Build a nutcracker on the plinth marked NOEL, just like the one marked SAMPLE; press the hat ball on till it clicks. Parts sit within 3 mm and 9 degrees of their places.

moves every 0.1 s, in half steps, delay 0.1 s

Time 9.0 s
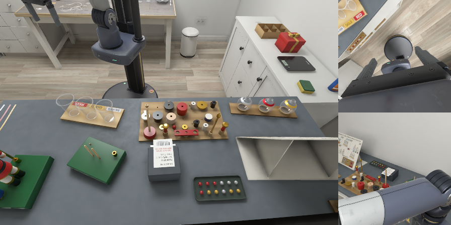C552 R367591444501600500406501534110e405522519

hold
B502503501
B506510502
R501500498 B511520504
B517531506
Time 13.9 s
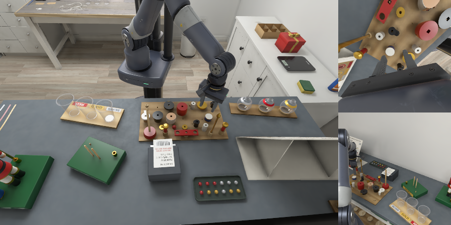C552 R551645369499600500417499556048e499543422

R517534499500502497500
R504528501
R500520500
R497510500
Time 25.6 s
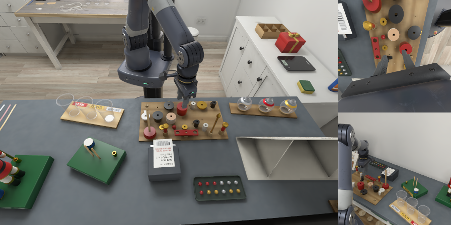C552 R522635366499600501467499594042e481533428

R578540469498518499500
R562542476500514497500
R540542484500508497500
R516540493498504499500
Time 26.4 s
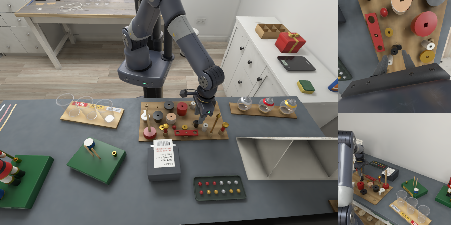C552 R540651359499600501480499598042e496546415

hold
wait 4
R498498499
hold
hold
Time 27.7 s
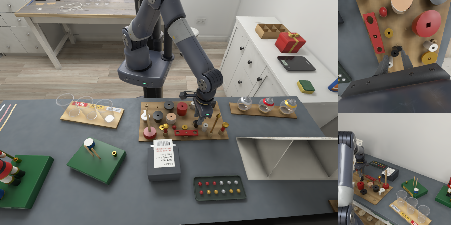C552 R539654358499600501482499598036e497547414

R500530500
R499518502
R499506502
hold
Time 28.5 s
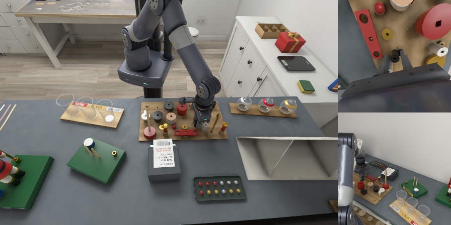C552 R539661358499600501482499598029e499550411

hold
R497496500
R497484500
R497468500
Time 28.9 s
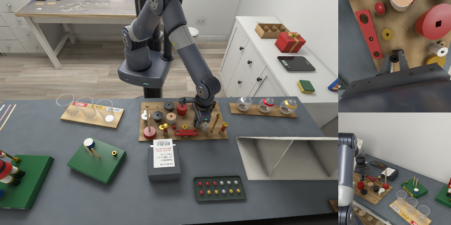C552 R539661358499600501482499598023e499550411

R491442498500502500500
R480422493500504500500
R463410485500506500500
R448408477500508500500
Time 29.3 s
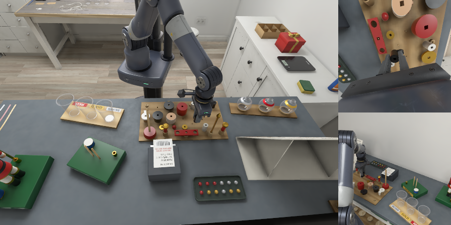C552 R537647357499600500484499599023e495546415

R441412474500508500500
R437414473500510500500
R432418472500512500500
R426422469502512501500
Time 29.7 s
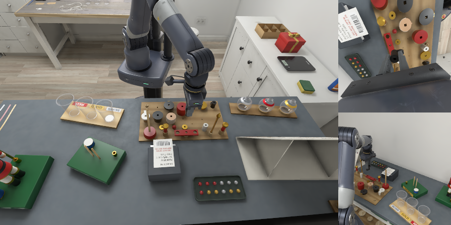C552 R522626350500600500492500600023e483537419

R422430465502512501500
R417440462500512500500
R410454461499514502500
R406466460499514502500
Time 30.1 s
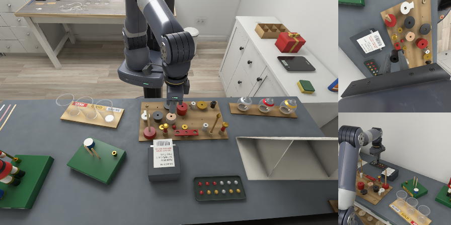C552 R506614343500600501501499600023e477536419

R404480458500514500500
R401492456500516500500
R400504457499516502500
R401512459499516502500
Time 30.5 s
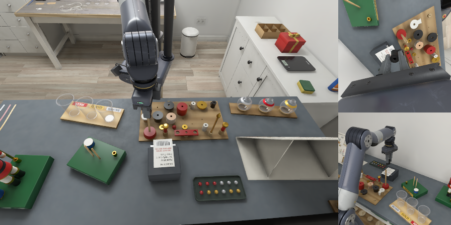C552 R482611332500600501514499599023e467538414

R404518458500514500500
R403524457500514500500
R404530458499516502500
R407532461499516502500
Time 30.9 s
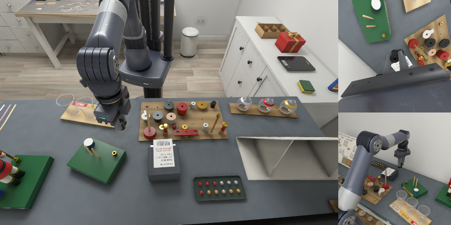C552 R464615323500600501523499597023e462542407

R416532466499512502500
R428530471500510500500
R446522478500508500500
R460516485499506502500
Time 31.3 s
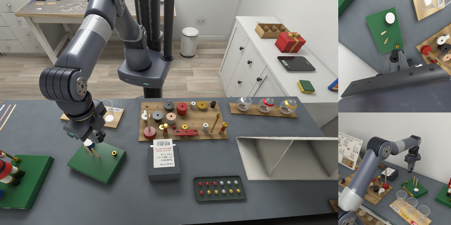C552 R446623315500600501533499594023e453551398

R472512490499504502500
R481508495500504500500
R488504498
R493500499
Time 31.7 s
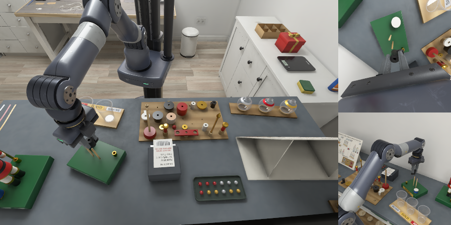C552 R441625313500600501536499593023e451553396

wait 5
R500498503
hold
hold
R500500503
hold
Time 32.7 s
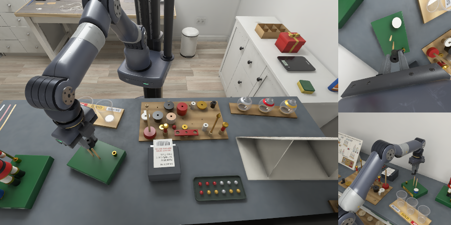C552 R441625313500600501536499593023e451553395

hold
R494506500
R490516499
R490522499
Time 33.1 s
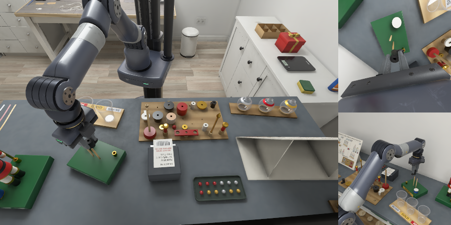C552 R441626313500600501536499593023e451554395

R497520500
R499522502
R500526503
R500540503
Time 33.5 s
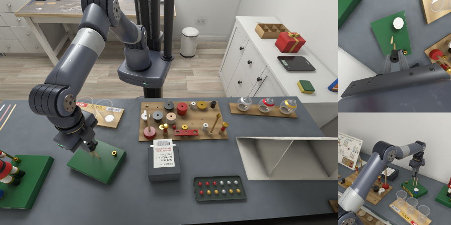C552 R440631312500600501536499593023e450555394

R500554503
R499562502
R500564503
R502556501497500500500
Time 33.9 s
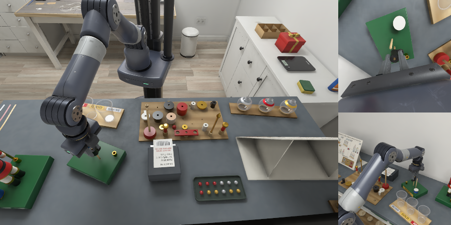C552 R439644312500600502536499593023e449559391

R500546503
R500534503
R499520502
R499508502
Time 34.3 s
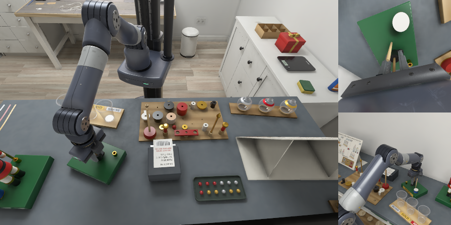C552 R440653312500600500536500593023e449561390

hold
hold
R500498503500500500513
hold
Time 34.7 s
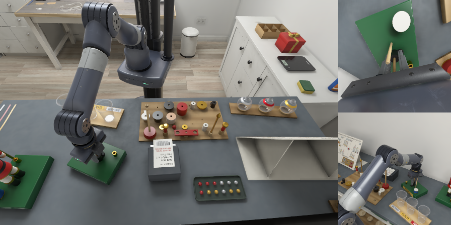C552 R440654312500600500536500593024e449562389

hold
R499498502
R499492502
R499478502
